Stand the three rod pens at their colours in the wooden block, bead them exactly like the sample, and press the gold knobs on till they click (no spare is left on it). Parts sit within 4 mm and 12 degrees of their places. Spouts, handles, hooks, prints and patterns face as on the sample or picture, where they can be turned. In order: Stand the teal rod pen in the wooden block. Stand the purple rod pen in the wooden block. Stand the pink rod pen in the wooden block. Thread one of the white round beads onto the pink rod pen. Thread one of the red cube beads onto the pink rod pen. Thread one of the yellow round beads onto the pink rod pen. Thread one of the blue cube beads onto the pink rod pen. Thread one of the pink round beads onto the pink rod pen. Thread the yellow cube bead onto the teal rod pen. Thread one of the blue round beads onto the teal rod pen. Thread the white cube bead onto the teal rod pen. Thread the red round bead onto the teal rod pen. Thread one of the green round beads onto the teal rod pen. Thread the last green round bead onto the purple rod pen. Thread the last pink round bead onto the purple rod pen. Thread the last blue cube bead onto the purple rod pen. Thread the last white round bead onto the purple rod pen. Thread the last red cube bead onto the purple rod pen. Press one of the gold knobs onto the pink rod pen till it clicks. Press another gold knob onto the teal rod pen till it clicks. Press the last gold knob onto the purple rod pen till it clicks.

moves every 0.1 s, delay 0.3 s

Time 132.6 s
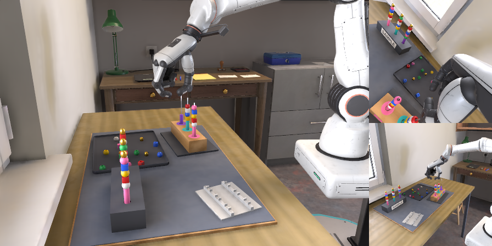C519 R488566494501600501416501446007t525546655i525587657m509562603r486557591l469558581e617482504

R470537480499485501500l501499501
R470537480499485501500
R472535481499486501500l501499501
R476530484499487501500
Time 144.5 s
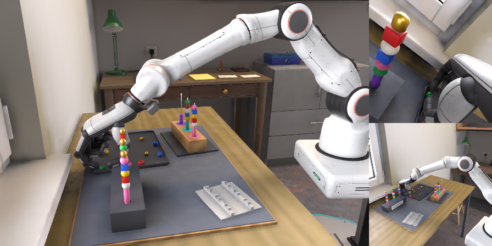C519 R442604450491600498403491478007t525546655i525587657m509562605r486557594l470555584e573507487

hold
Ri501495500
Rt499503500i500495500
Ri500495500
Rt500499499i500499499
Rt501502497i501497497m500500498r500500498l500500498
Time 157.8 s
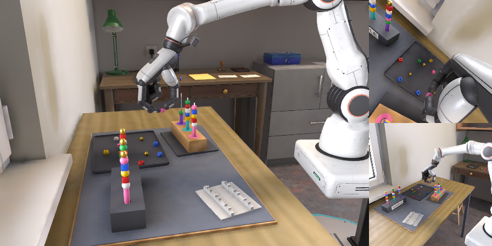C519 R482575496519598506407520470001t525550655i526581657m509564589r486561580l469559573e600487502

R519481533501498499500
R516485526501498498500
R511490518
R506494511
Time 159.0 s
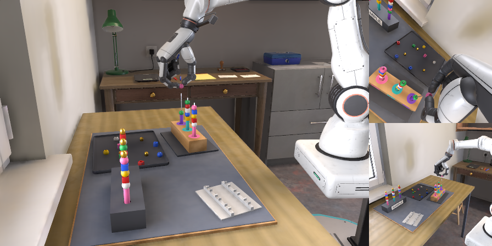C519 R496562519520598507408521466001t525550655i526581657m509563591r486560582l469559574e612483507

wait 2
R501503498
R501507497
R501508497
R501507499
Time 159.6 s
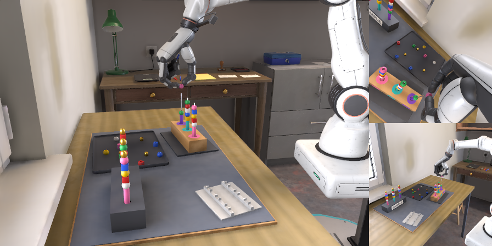C519 R496562519520598507408521466001t525550655i526581657m509563593r486559583l470558575e612483507

R501506500
R501506500
R501507500
R501510500
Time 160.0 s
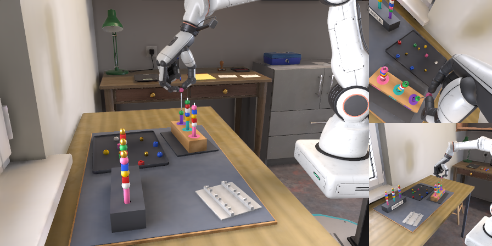C519 R496565518520598507408521466001t525550655i526581657m509563593r486559583l470558575e612483507

R501515500
R501519501
R501522501
R501521500
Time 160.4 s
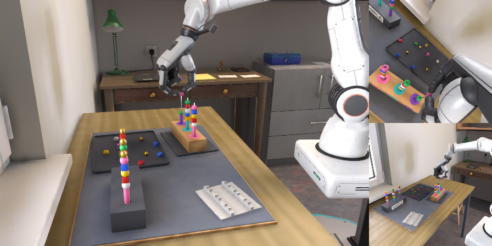C519 R496569517520598507408521466001t525550655i526581657m509563593r486559583l470558575e611484507

R501516500
R501511500500499501500t500504498m500500501
R501505500
hold
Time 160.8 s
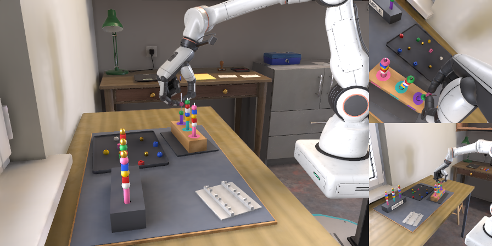C519 R496578518520598507408521466001t525550655i526581657m509563593r486559583l470558575e609484507

hold
hold
R501500500t500502499i500498499
Rt500500501i500499500
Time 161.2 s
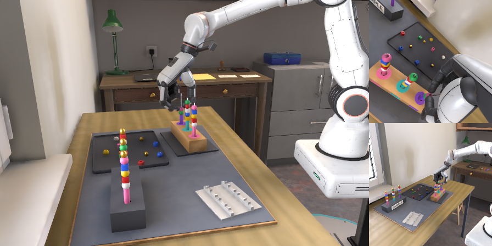C519 R496582518519598507409521465001t525550655i526581657m509563593r486559583l470558575e609484508

Rt500499500i500501500
R500498500t500498500i500502500
R500497500t500497500i500503500
R501496500t500496500i499506500m500500503r500499503l500499502
R502489500t500498499i499504499m500499508r500501505l500498506
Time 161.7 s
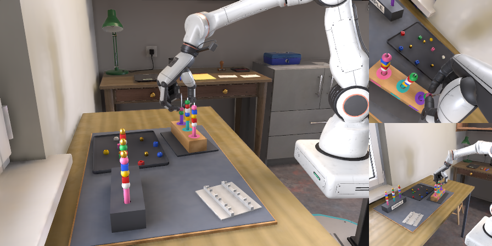C519 R496582517519598507409521465001t524549655i526581657m509563593r486559583l470558575e609484508

R501479501m500500508r500500505
R501468501t500501500m500500503r500501505l501499505
R500463499m500500503r500500503
R496471494499495500500m499500503r500500503l501500503
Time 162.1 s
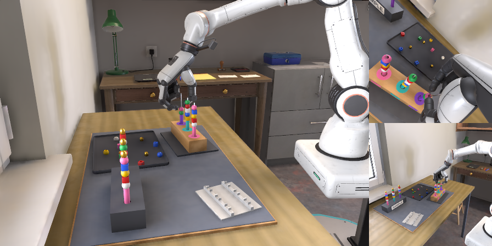C519 R496580517519598507409521465007t524546655i525586657m509562597r486559586l469557578e609484507

R491484488498489501500r500499502
R487497483498485501500m500500503
R485504481497483501500m500500502r500499501
R485508481497483501500r500499501
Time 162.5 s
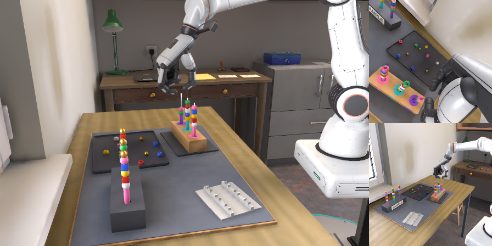C519 R495566516518598507410520462006t524546655i525587657m509562603r486560591l470556583e611484507

R486510482497482502500r500499501
R487513483497482502500r500499501
R488515486496483502500
R490517487496483502500
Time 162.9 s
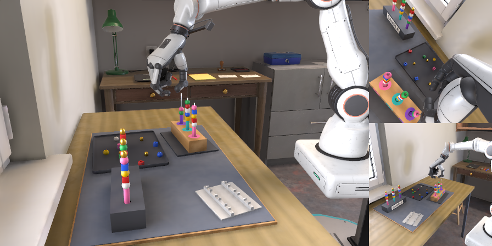C519 R488567509515599508421517441006t524547655i525587657m509561605r486558593l470556584e603487508

R491519488497483503500
R492521489497483503500
R492522490496483502500
R492523491497482501500
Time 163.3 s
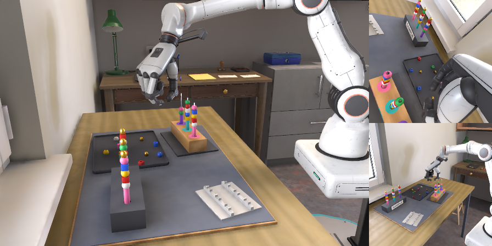C519 R482574502510599508440512421006t524547655i525587657m509561605r486557594l470556584e592491509

R492523490497482502500
R493523490497483502500
R493522491497483502500
R493521491497484501500
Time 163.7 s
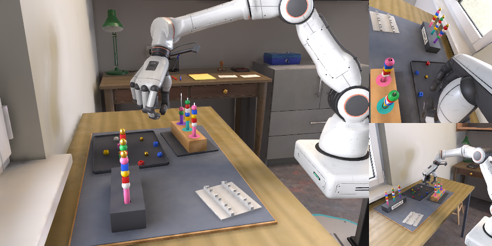C519 R478583497505600505464507407006t524547655i525587657m509561605r486557594l470556584e582498510

R494518492497486501500
R496513494498490501500
R497508497499494501500
R499503499
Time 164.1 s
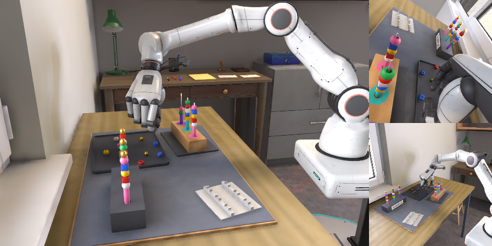C519 R474593492501600502489502401006t524547655i525587657m509561605r486557594l470556584e572507511

hold
hold
R501499500
R501500500
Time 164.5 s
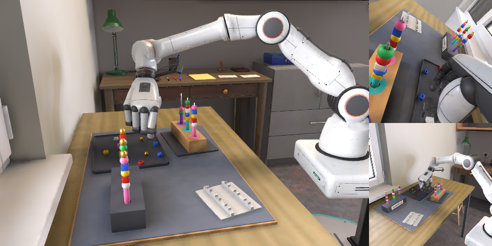C519 R472598491500600500500500400006t524547655i525587657m509561605r486557594l470556584e567512511

R503503500
R504507500
R504509501
R503511501
R502509500
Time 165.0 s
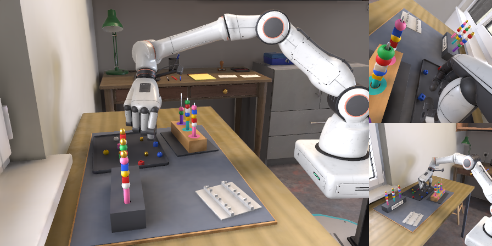C519 R473599490500600500500500400006t524547655i525587657m509561605r486557594l470556584e567512511

R501507500
R501504500
R501502500
hold
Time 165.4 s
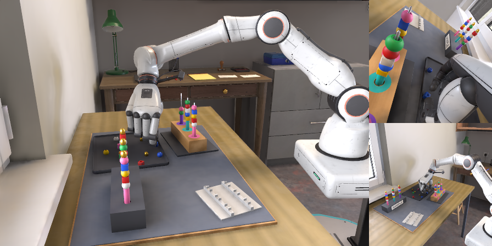C519 R474603491500600500500500400006t524547655i525587657m509561605r486557594l470556584e567512511

R501500500
hold
hold
Rt500503500i500497500
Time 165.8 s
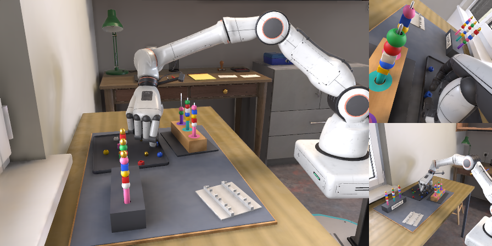C519 R474605490500600500500500400006t524547655i525587657m509561605r486557594l470556584e567512511

Rt500505500i501495500
hold
Rt500504500i501495500
Rt500499499i500499499
Rt500501498i500497498m500500499r500500499l500500499
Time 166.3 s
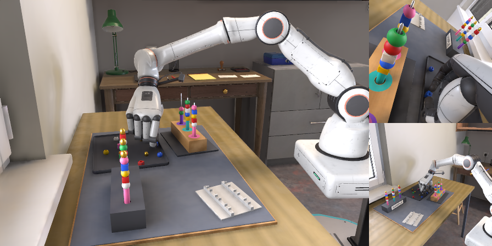C519 R474605490500600500500500400003t524549655i525585657m509561605r486557594l470556584e567512511

Rt501504497i501495497m500500496r500500496l500500496
Rt501506497i501494497m500500495l501500496
R501497500m500500495r500500496l501501496
R501490500t501506498m500500495r500500496l501501496
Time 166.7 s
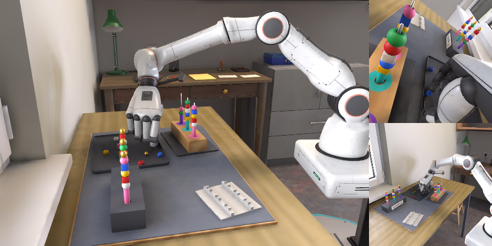C519 R474605490500600500500500400001t524550655i526583656m509561605r486557593l470556584e567512511

R501481501500501500500m500500496r500500496
R503475503500504500500m500500496r500501496l500501497
R505474505500508500500m500500496r499501496l500501497
R506475507500512500500
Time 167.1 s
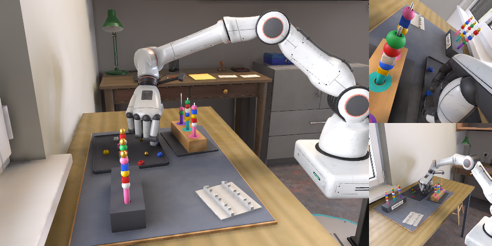C519 R474603490500600500500500400000t525551654i526581656m509562599r486557588l470557579e567512511

R507475509500515500500m500500496r499501496l500501497
R508475510500517500500
R509475511500518500500i501495498m500501497r500502497l500501498
R509475510500517500500
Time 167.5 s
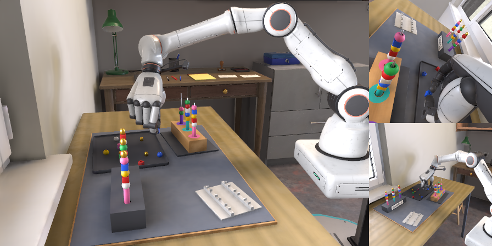C519 R475593492500600500488500401000t525551654i526582656m509562594r486558583l470558575e574505511

R508475510500517501500m500502498r500502499l500501499
R508475510500517501500
R508475510500517500500
R509476511500517500500
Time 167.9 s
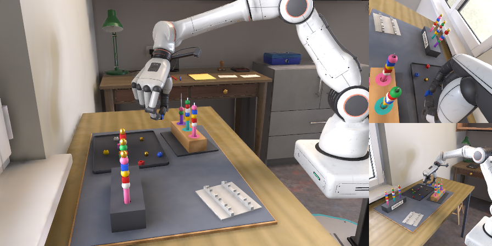C519 R479582497500600500462500407000t525551654i526582656m509562590r486560580l469559573e585496511

R509477511500517500500
R510479512500517500500
R511482514501517500500
R512487516501517500500
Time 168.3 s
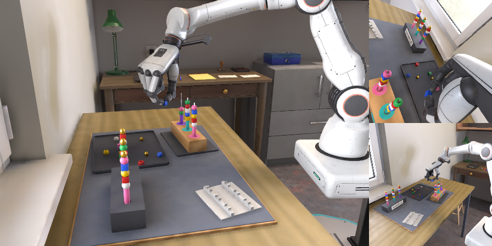C519 R482572501500600499439500421000t525551654i526582656m509564589r486561580l469560572e597489510

R514490517501517500500
R515493519500517500500
R516495520500517500500
R515498519501515500500
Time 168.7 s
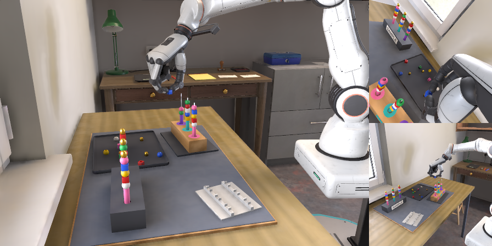C519 R486564507500600499420500440000t525551654i526582656m509564589r486561580l469560572e609484508

R513499516501512500500
R510499512501509500500
R506499508501506500500
hold
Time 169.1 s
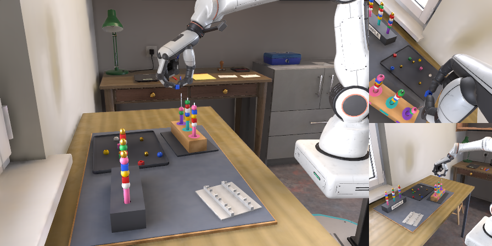C519 R492562516500600499407499462000t525551654i526582656m509564589r486561580l469560572e619482506

hold
hold
R502505498
R503509497
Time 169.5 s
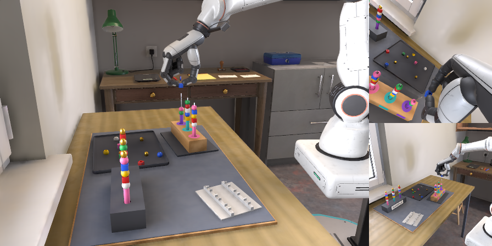C519 R495562520499600500404499472000t525551654i526582656m509564589r486561580l469560572e623481505

R502509497
R501506499
R501506500
R501507500
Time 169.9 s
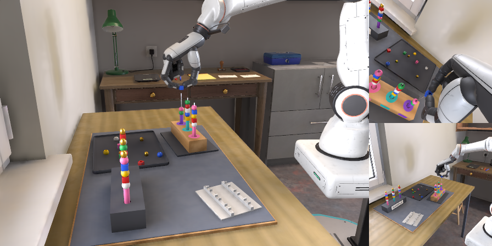C519 R496565519500600500404500471000t525551654i526582656m509564589r486561580l469560572e623481505

R501509500
R501511500
R501517500
R500521500
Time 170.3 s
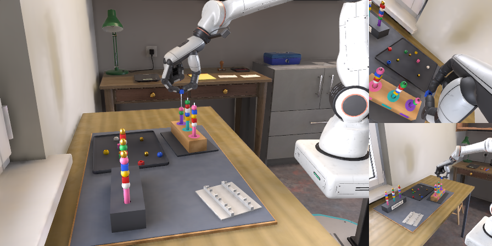C519 R496568519500600500404500471000t525551654i526582656m509564589r486561580l469560572e623481505

R501520500
R501515500
R501507501
hold
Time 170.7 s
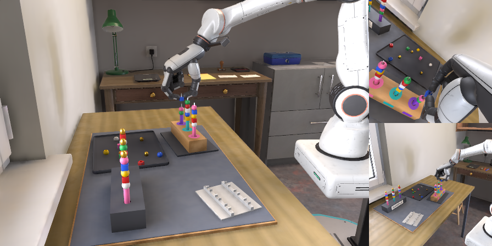C519 R496575518500600500404500471000t525551654i526582656m509564589r486561580l469560572e621481506

hold
hold
R500500500t501504498i500496498
Rt500502500i500499500
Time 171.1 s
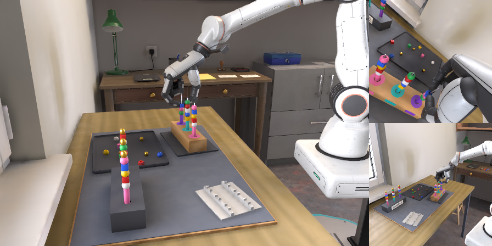C519 R496579519500600500404500471000t525551654i526582656m509564589r486561580l469560572e620482506

Rt500499500i500501500
R501498500i500501500
R501498500t500498500i500502500
R501496500t500497500i500502500
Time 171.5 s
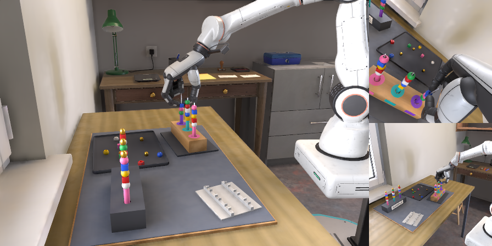C519 R496580519500600500404500471000t525551654i526582656m509564589r486561580l469560572e620482506

R501489500i500502500
R501480500i500502500m500499503r500499502l500499502
R501469500m500499508l501497504
R497463499i499501500m500499508r500497509l501497508
